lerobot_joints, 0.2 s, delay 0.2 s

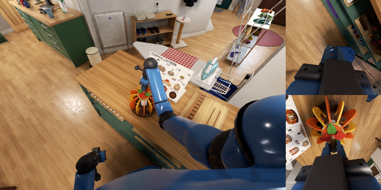R joints 1 31 88 7 -112 139, 623 -196 1099, 13 11 -99, -69 73 0, 24. L joints -10 -31 128 0 -74 0, 322 173 948, 37 -7 -93, -18 -98 0, 22. Torso joints 823. Base. Camera 102 -22 1741, 57 -18 -80, -30 -95 0
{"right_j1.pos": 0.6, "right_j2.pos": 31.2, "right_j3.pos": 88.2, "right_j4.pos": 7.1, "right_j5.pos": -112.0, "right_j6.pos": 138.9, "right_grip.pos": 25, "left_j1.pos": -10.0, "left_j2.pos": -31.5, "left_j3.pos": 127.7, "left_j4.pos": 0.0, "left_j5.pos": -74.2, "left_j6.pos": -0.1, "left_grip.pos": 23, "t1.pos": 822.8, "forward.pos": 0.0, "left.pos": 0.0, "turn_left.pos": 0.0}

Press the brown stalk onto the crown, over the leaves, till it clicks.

{"right_j1.pos": 0.5, "right_j2.pos": 30.7, "right_j3.pos": 85.8, "right_j4.pos": 7.0, "right_j5.pos": -109.1, "right_j6.pos": 139.3, "right_grip.pos": 0, "left_j1.pos": -9.8, "left_j2.pos": -31.4, "left_j3.pos": 127.6, "left_j4.pos": 0.1, "left_j5.pos": -74.3, "left_j6.pos": -0.3, "left_grip.pos": 23, "t1.pos": 822.9, "forward.pos": 0.1, "left.pos": 0.0, "turn_left.pos": 0.0}
